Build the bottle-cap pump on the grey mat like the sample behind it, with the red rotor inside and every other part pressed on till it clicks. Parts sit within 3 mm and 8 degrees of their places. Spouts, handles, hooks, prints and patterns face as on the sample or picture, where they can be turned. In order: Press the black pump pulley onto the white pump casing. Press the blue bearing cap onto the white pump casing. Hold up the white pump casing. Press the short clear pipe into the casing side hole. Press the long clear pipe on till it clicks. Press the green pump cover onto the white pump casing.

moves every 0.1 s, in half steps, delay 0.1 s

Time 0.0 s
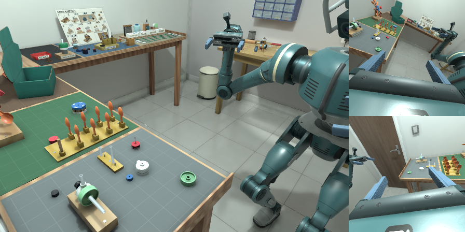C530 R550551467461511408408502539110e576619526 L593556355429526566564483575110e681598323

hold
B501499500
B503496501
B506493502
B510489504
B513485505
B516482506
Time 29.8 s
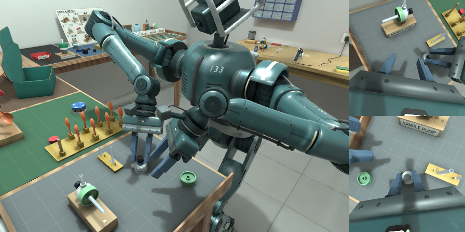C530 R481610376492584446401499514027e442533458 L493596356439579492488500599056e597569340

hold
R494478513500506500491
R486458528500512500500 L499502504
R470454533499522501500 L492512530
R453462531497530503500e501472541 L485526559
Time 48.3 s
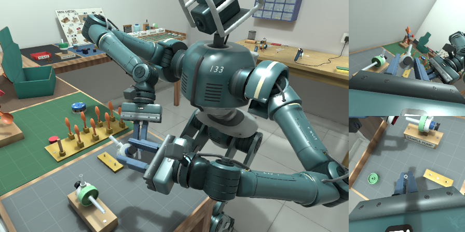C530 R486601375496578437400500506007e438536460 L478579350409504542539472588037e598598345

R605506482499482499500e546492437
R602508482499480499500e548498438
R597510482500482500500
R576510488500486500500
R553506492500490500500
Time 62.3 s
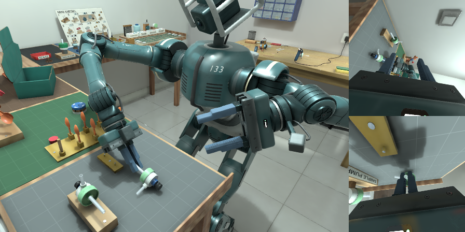C530 R481614369546577456564506577007e431551461 L519563343405528490470406515058e641570364

hold
R500502500
hold
R500502500500500500515
hold
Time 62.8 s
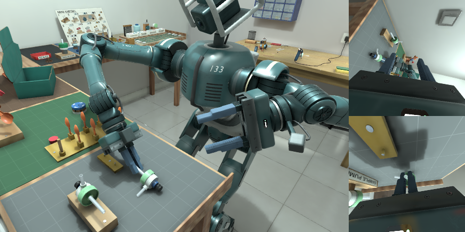C530 R481614369547576456564506577008e431552462 L519563343405528490470406515058e641570364

hold
hold
hold
hold
R495476506
R488454511
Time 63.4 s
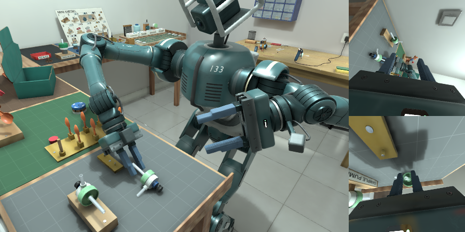C530 R481614369547577456564506577022e431551462 L519563343405528490470406515058e641570364

R485438513
R484436515
R481422518
R480410519
R481418518
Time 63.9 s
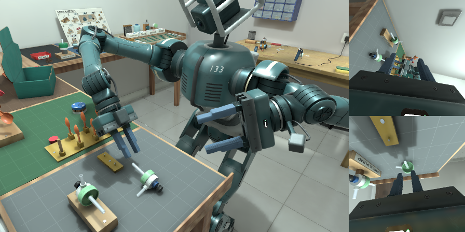C530 R476596374547576455564506577022e430544470 L519563343405528490471406515058e641570364

R485438513
R492468506
R497488500
R500500500
hold
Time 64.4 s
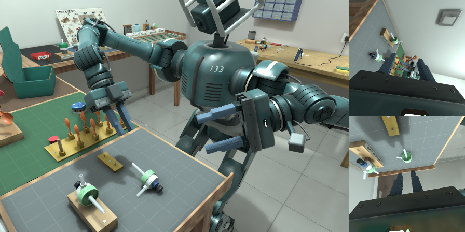C530 R474585376547577456564506577022e430541473 L519563343405528490470406515058e641570364

hold
hold
hold
hold
hold
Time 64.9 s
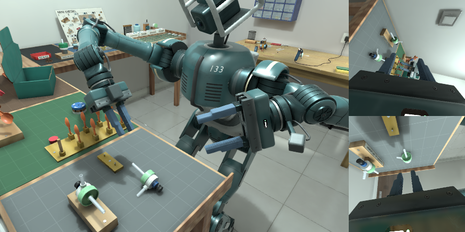C530 R474585376547577456564506577022e430541473 L519563343405528490470406515058e641570364

hold
hold
hold
hold
hold
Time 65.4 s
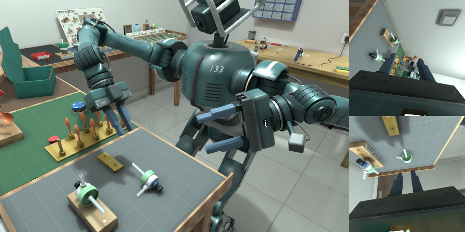C530 R474585376547577456564506577022e430541473 L519563343405528490470406515058e641570364

done
